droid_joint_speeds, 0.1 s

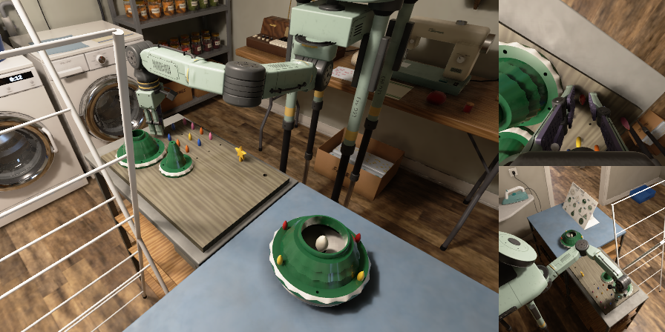R joints -8 103 90 98 -102 -88 -29, 614 -347 52, 0 0 -100, -88 -48 0, 24. Torso joints 604. Base. Camera 1077 446 591, -59 -49 -63, -64 77 1

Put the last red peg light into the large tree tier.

[0.00, -0.01, 0.01, 0.00, 0.01, 0.00, 0.00, 0.80, 0.000, 0.000, 0.000, 0.00]
